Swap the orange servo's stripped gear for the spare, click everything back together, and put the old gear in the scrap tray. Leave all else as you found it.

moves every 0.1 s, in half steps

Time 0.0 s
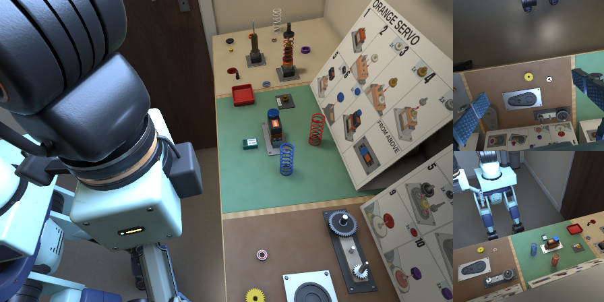C549 R472581281500600500482500598138e400475315

hold
B502502500
B506508500
B511516500
B516524500
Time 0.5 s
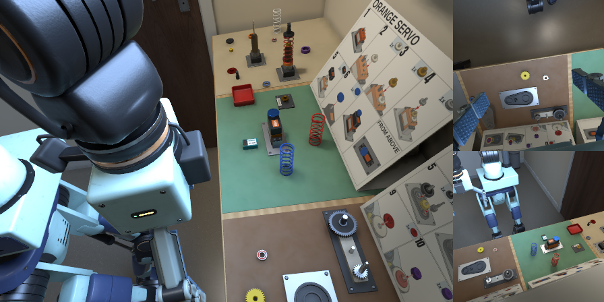C549 R474581286500600500482500598138e402475319

B519529501
B522532501
B522531501
B520529500
B518526500
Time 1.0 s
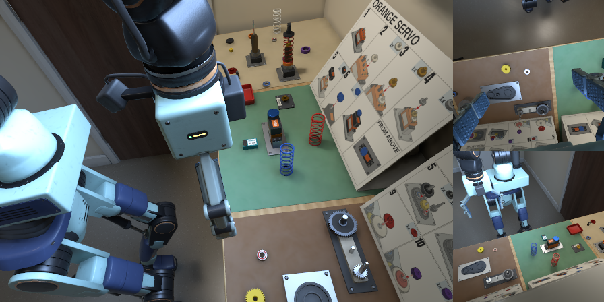C549 R483581305500600500482500598138e410475337

B514520500
B509513500
hold
hold
hold
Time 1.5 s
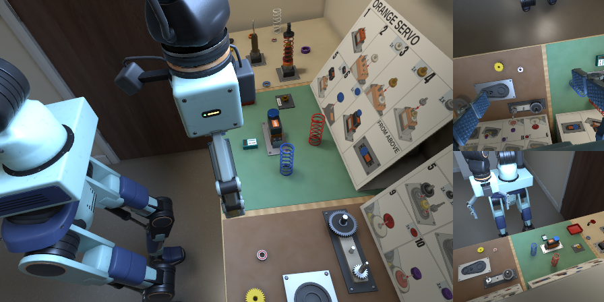C549 R485581309500600500482500598138e413475344

hold
hold
R508506523500488500460
R517512549500474500460
R527520573500468500460
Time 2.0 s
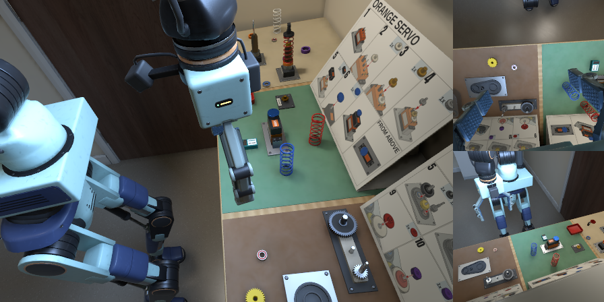C549 R488583316500600500470500595124e414475345

R533524589500466500460
R536526598500462500460
R537524597500460500460
R536524598501458498460
R536526598501458498471
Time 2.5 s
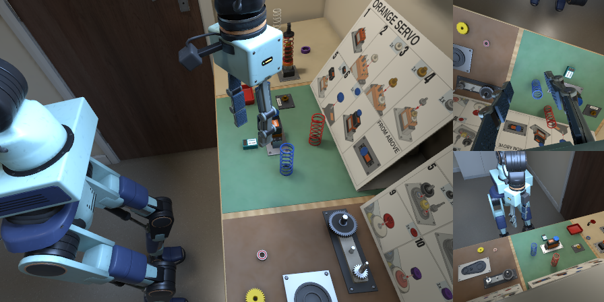C549 R497589342500600499438500578053e420478351

R536526598501456498500
R536526598502456501500
R534526595502456501500
R531526588501456498500
R527526573502458497500
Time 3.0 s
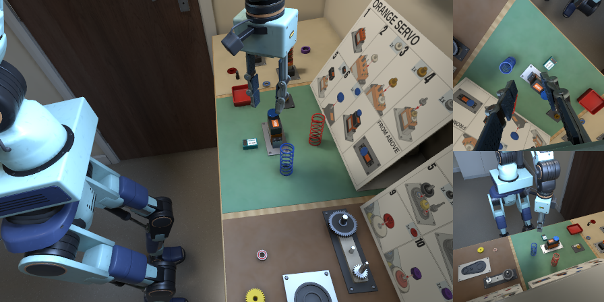C549 R506596367499600499411500546046e430484358

R524526563501458498500
R521532554501458498500
R517536546501460498500
R512542535501462498500
R509544526501464498500
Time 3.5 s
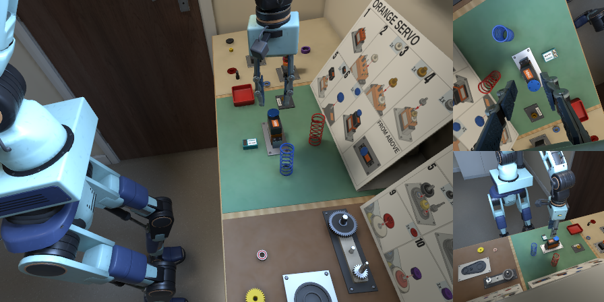C549 R511606380500600500401500510046e437491362

R507546517501466498500
R504542508500472500500
R500526503500482500500
hold
hold
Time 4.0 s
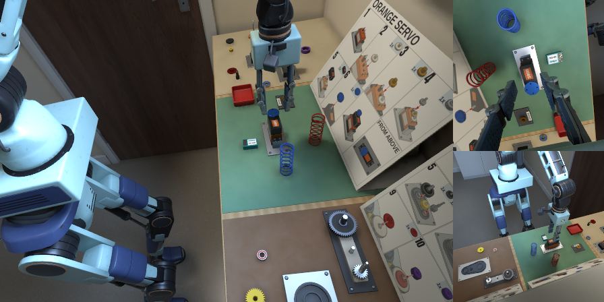C549 R512613381500600500400500492046e442495362

hold
R501518508
R499536516e513518519
R498552513
R499558504
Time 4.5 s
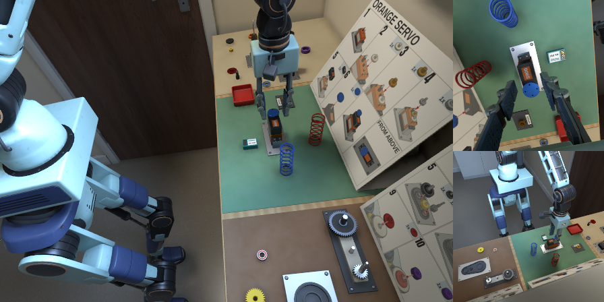C549 R512621384500600499400500493046e444498365

R501554498
R500544500
R500522500
R498508499
hold
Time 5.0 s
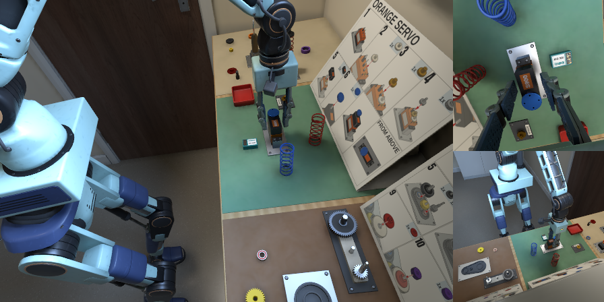C549 R512629384500600500400500493046e448502366

R500500500500500500460
R502500501500500500460
R500500500500500500460
R500500500500500500462
hold
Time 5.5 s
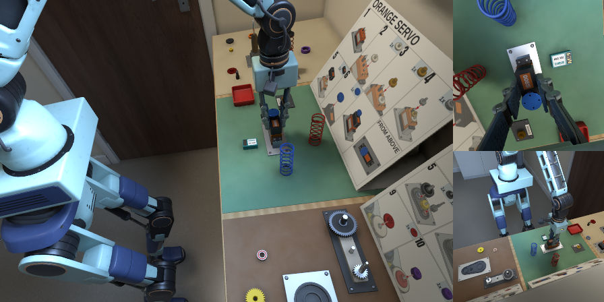C549 R512629384500600500400500493029e448502366

hold
hold
hold
R500486500
R500474500
R500462500
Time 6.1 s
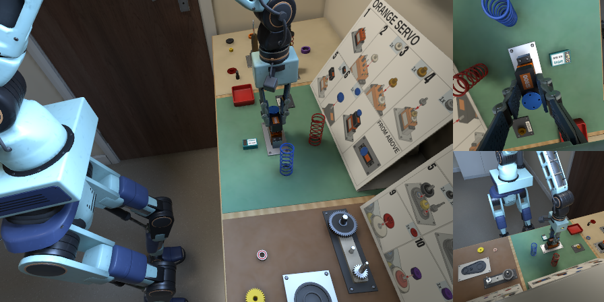C549 R512625384500600500400500493029e447501365

R502466501
R510474507
R518482510
R526498516
R535510520
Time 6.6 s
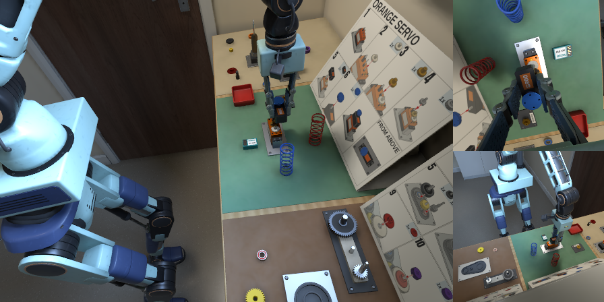C549 R516621386500600499400500493029e447501366

R540524523
R542530524
R538534522
R535536520
R530536516
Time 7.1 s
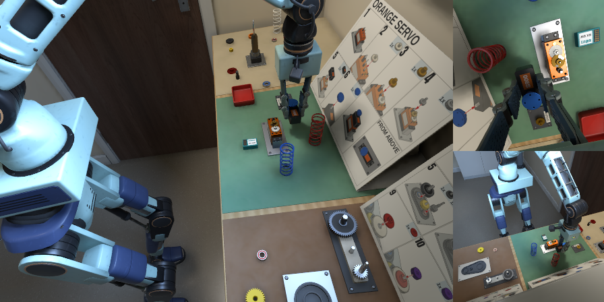C549 R527630392499600499400499493029e455513369

R525536513
R516538509
R511540505
R507538505
R503532502501500498517
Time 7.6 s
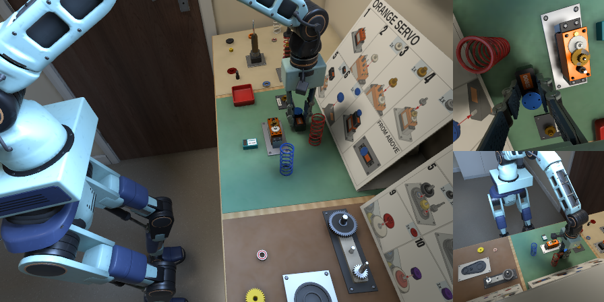C549 R530640394500600499400500493029e460523371

R502518501
hold
R500500500
hold
hold
hold
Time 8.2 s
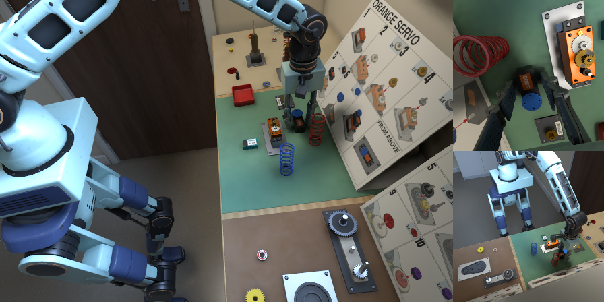C549 R530641394500600500400500493046e460524371

R500476500
R500452500
R497446498
R493452495499500502480
R489460495
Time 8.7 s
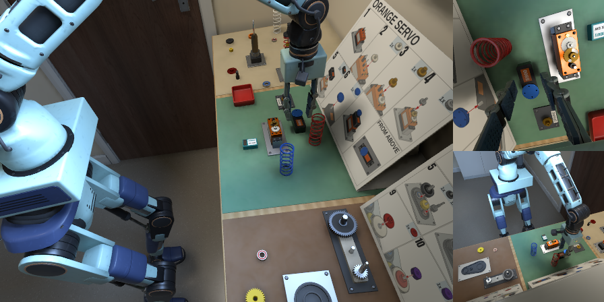C549 R530631394500600500400500493044e457517370

R484464491
R478468490
R473474486
R467480484e475462497
R462484481
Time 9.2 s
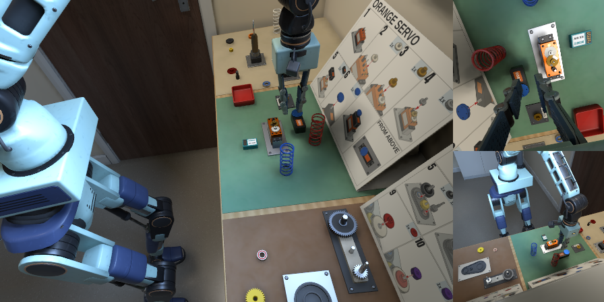C549 R523623390500600499400500493026e452508368

R454488478
R451494473
R460502477
R471510485
R486510492
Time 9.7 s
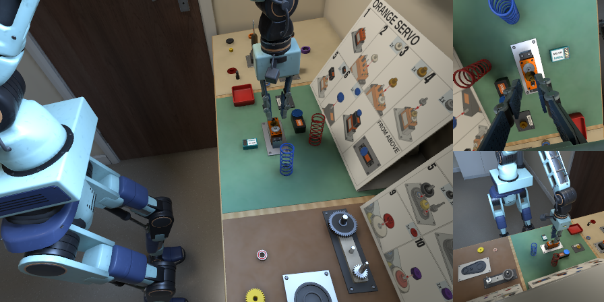C549 R512623385500600500400500493026e446499366

hold
hold
hold
R499518502
R499532502500500500474
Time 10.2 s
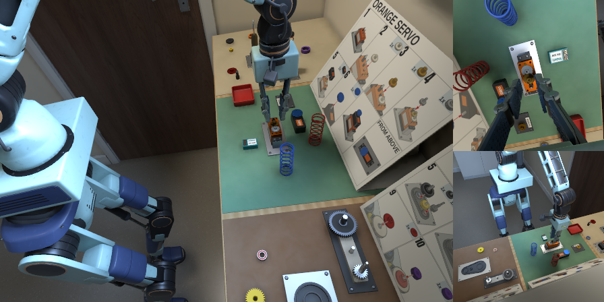C549 R512624385500600500400500493026e446500366

R500526500
R500508500
hold
R500500500
hold
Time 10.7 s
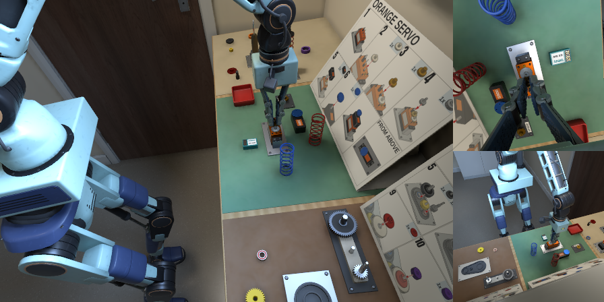C549 R512628385500600500400500493008e448502366

hold
hold
R500488500
R500474500
R499468504
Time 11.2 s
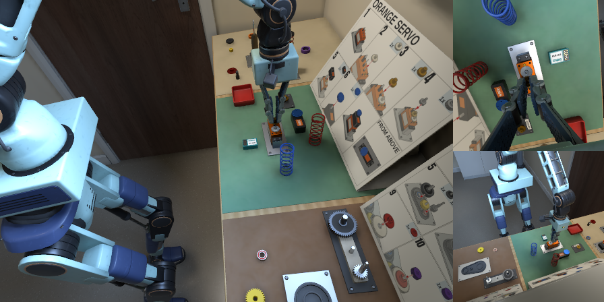C549 R512624385500600500400500493008e446500366

R499470509
R498480520
R497492529
R494508540
R494518547
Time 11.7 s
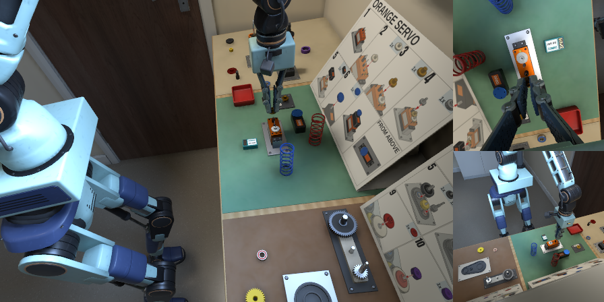C549 R511622392500600499400500493008e445499368

R493524551
R493528551
R492532546
R495532543
R496534534
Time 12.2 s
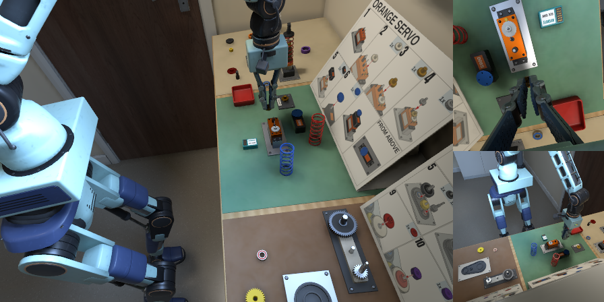C549 R509630405500600499400500493008e447505376

R496534527
R498536520
R499536516
R499536509
R498532503500500500518
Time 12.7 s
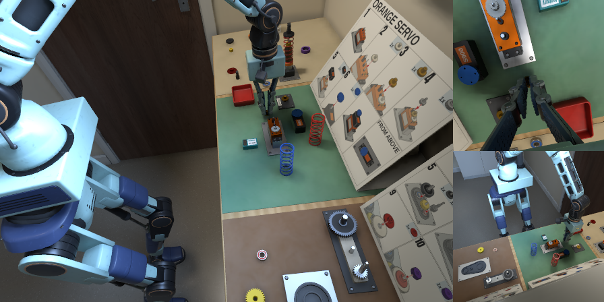C549 R509640409500600499400500493008e450512380

R500520500
hold
hold
R500500500
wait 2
R502486501500500500508
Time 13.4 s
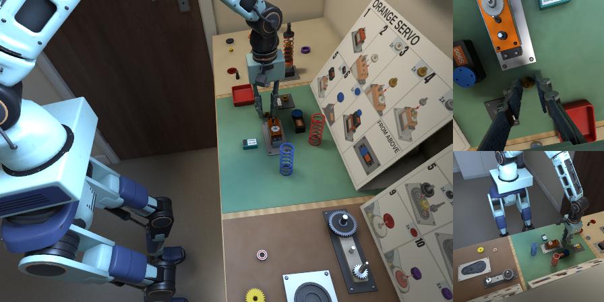C549 R508641409500600499400500493026e451513380

R504474505
R511472512
R519478518
R527482524500500500500
R531484529
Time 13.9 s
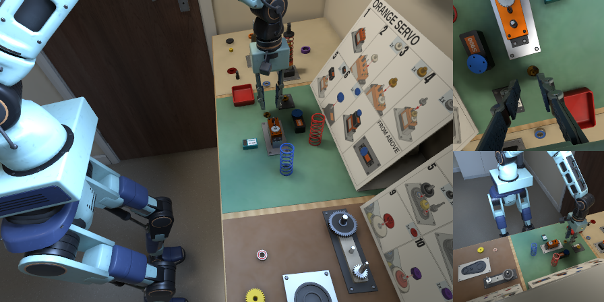C549 R512635413500600499400500493034e450513381

R536486535
R540488537
R536492535
R531496529
R524504522
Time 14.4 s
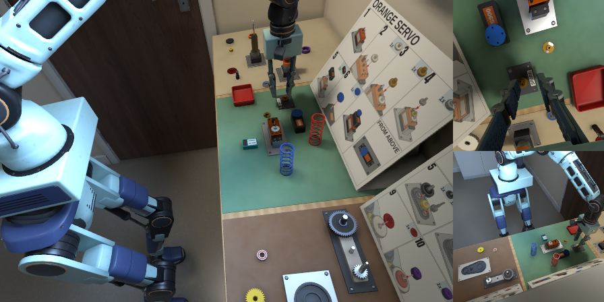C549 R522632422500600499400500493034e454522385

R516510516
R509508509
hold
hold
hold
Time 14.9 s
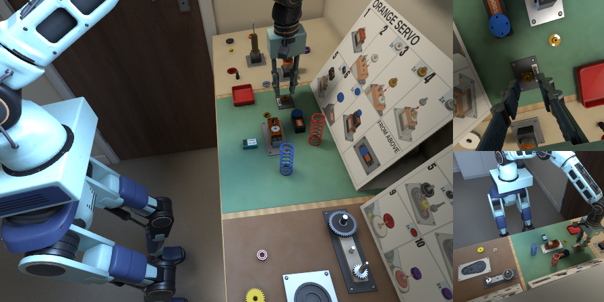C549 R524634424500600499400500493034e455526386

R504512498
R505524496
R504532498
R502528501
R500518500
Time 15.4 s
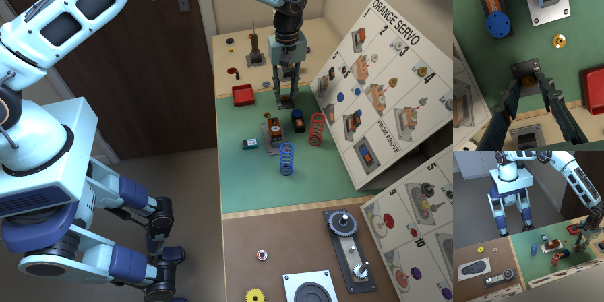C549 R525639423500600499400500493034e456530386

R500506500
hold
R500500500500500500466
R500500500
hold
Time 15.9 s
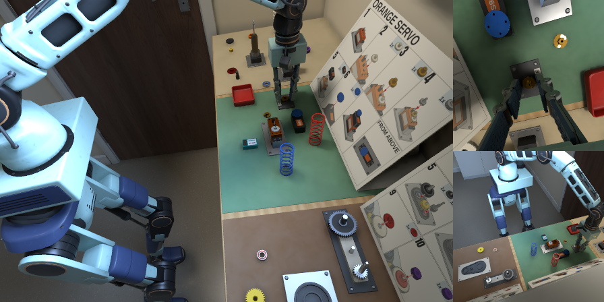C549 R525640423500600499400500493024e456530386

hold
hold
hold
hold
hold
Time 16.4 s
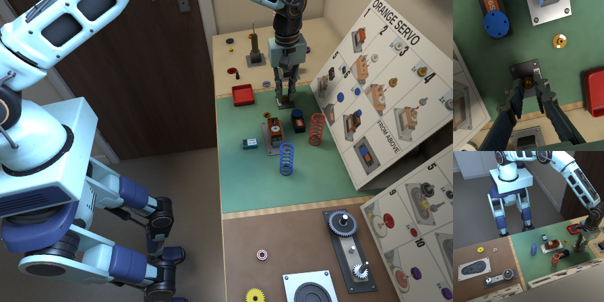C549 R525640423500600499400500493020e456530386

R502484501
R501470498e490480500
R499464492e490472498
R493468483e490466490
R488472465e489458480
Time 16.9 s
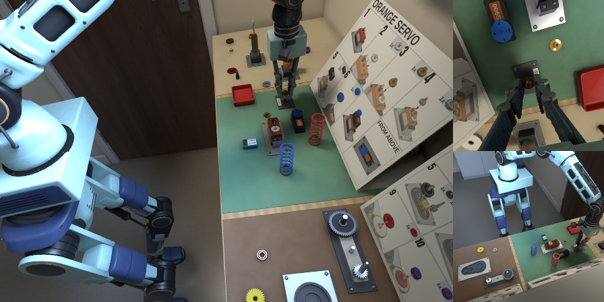C549 R524633421500600500400500493020e455525385

R484474450e487450474
R477474435
R473474423
R470474411
R468474407
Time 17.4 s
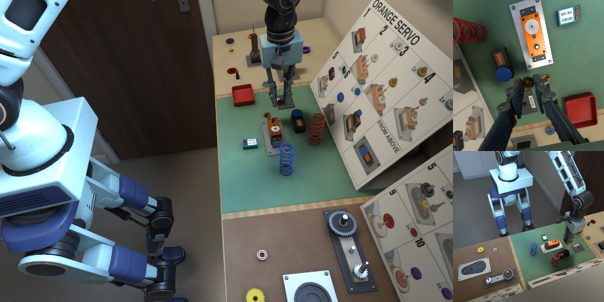C549 R517626400501600500400501493020e450509375

R471478416
R476486430
R482498449
R490506466
R494508484
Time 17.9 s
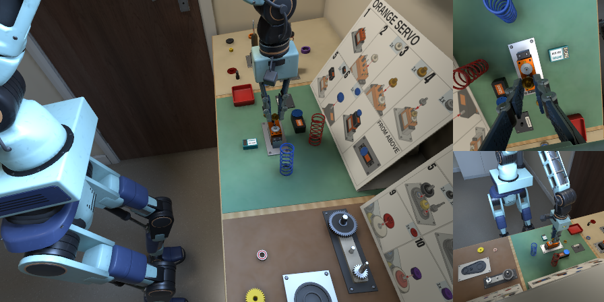C549 R512624385500600500400500493020e446500366

hold
hold
hold
R500504500
R500510500
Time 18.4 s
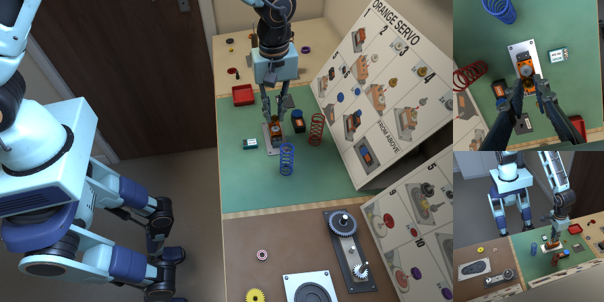C549 R512625385500600499400500493020e446500366

R500514500
R500516500
R498520499
R500522500
R500514500
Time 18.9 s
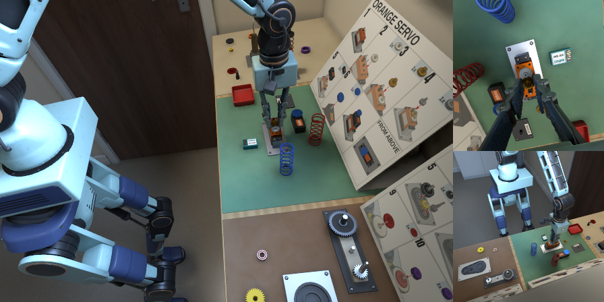C549 R512630385500600499400500493020e448503366

hold
hold
R500502500500500500511
hold
hold
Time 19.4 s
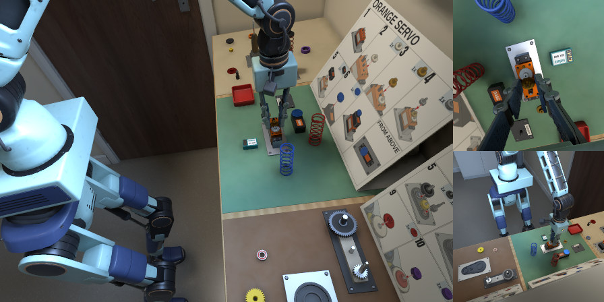C549 R512630385500600499400500493031e449503366

hold
R500490500
R500472500
R506460502500500500515
R511462505
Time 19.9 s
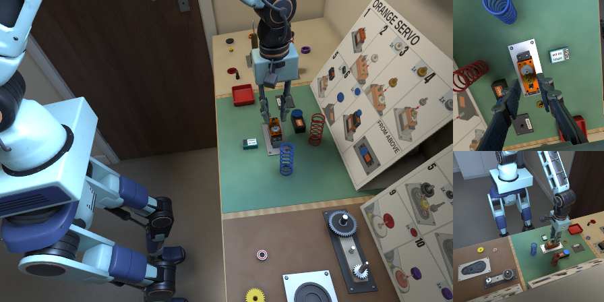C549 R512624385500600500400500493036e447501366

R518474510
R527486514
R535496517
R538504519
R540510520
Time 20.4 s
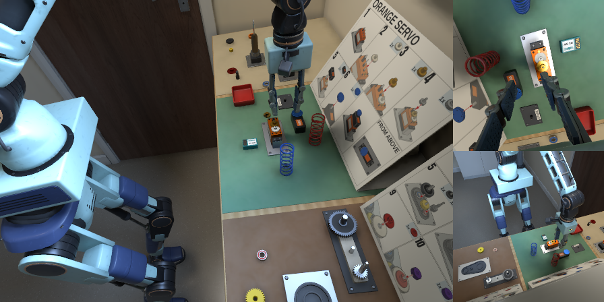C549 R521622389499600499400499493046e450505367

R544516521
R542522520
R535526517
R525528513
R516530509
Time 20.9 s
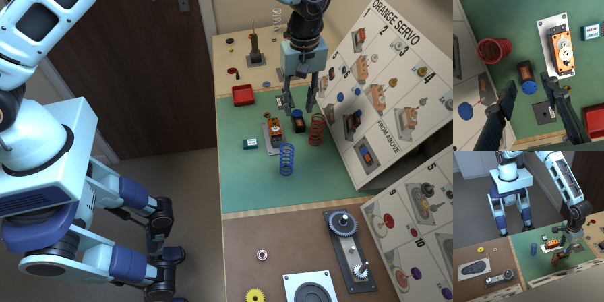C549 R530629394499600499400499493046e457516370

R508524503
R504512501
hold
hold
R498500499
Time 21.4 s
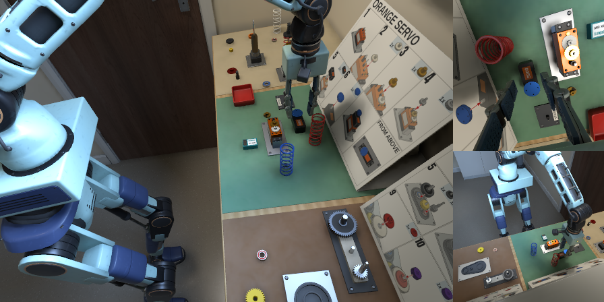C549 R531631394500600499400500493046e458519371

hold
R500500500
R500512500
R500536500
R498550499
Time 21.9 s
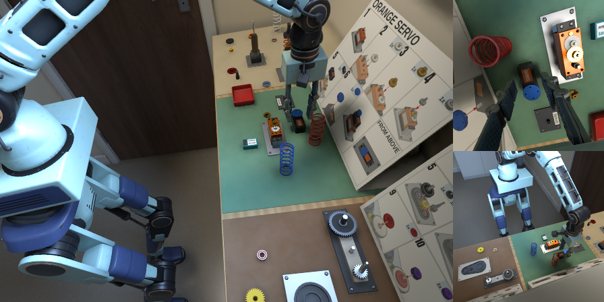C549 R530636394500600499400500493046e459520371

R498546499
R498530499
R500514500
hold
hold
R500500500500500500460
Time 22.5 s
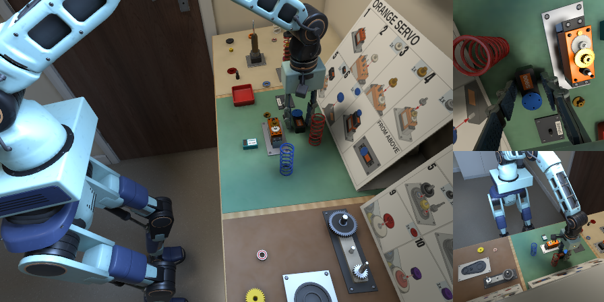C549 R530641394500600499400500493046e460524371

R500500500500500500460
R500500500500500500460
R500500500500500500465
hold
hold
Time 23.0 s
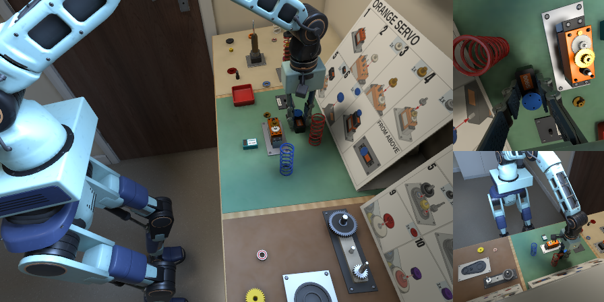C549 R530641394500600499400500493029e460524371

hold
hold
R500482500e492488504
R498464499e486476502
R494456498
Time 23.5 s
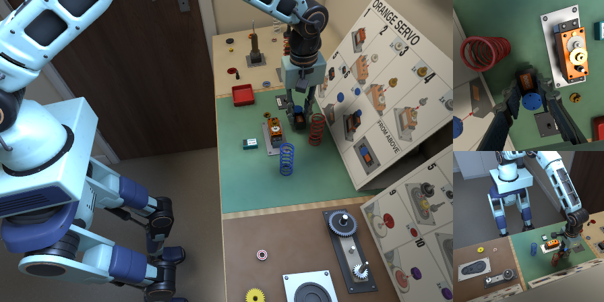C549 R530636394500600499400500493029e459522372

R489458495
R486462492
R482466490
R479470488
R476474486
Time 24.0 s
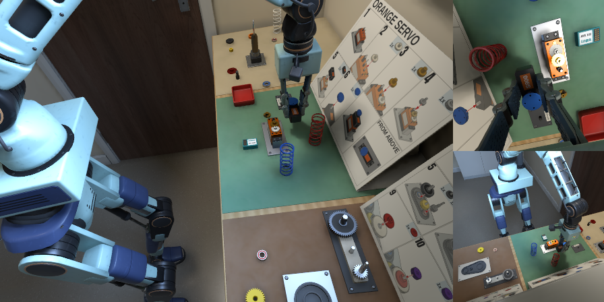C549 R525627391500600499400500493029e454512370

R469476481
R463478479
R456480476
R452484474
R460496477
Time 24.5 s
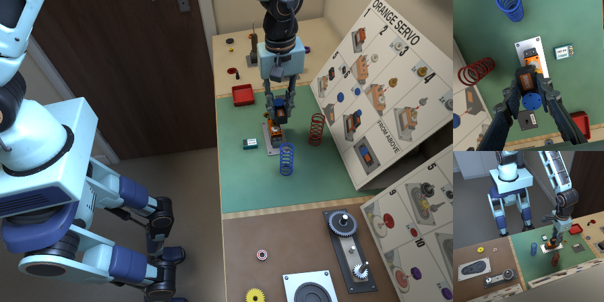C549 R514622385500600500400500493029e447501366

R471506485
R487506494
hold
R500500500
hold
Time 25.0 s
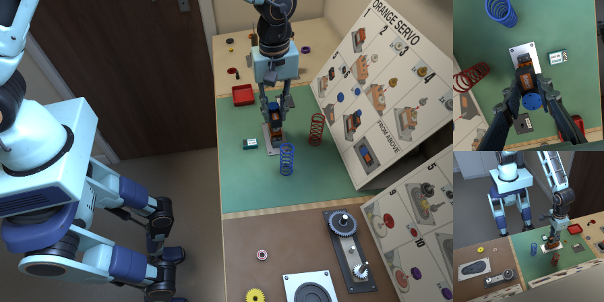C549 R512623384500600499400500493029e446499365

R500500500
hold
R500502500
R500510500
R501516498
R501520498
R500520500
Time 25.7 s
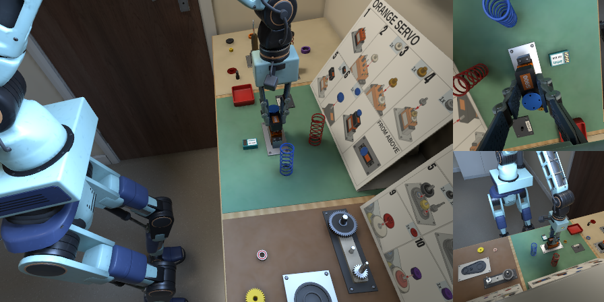C549 R512626384500600499400500493029e447501365

R500518500
R500516500
R500516500
R500518500
R500526500
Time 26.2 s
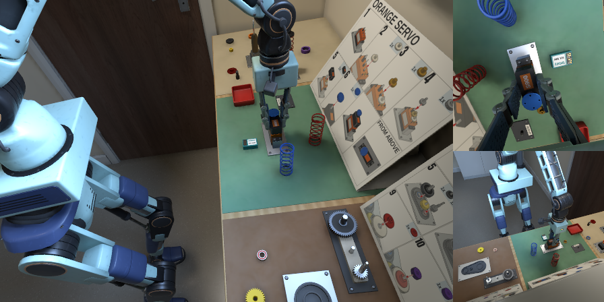C549 R512629384500600500400500493029e448502365

R500530500500500500500
hold
R500522500
R500512500
R500502500
